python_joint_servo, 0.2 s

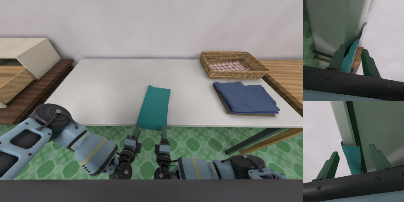R joints 61 20 -102 98 -54 -97 18, 442 -68 -20, 99 -8 -6, -6 1 -100, 66. L joints 96 17 -139 113 -30 -99 39, 444 70 5, 95 -24 -18, 18 -4 98, 36. Torso joints 405. Base. Head 0 50. Camera 192 0 545, 64 0 -77, 0 -100 0
right.servo_j([1.061, 0.351, -1.789, 1.709, -0.941, -1.696, 0.309])
right.gripper.move(0.066)
left.servo_j([1.673, 0.297, -2.434, 1.980, -0.529, -1.722, 0.679])
left.gripper.move(0.036)
torso.move(0.405)
base.move(0.000, 0.000, 0.000)
head.move(-0.002, 0.871)

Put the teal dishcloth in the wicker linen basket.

right.servo_j([1.080, 0.354, -1.776, 1.693, -0.920, -1.667, 0.319])
left.servo_j([1.660, 0.312, -2.406, 1.947, -0.554, -1.688, 0.672])
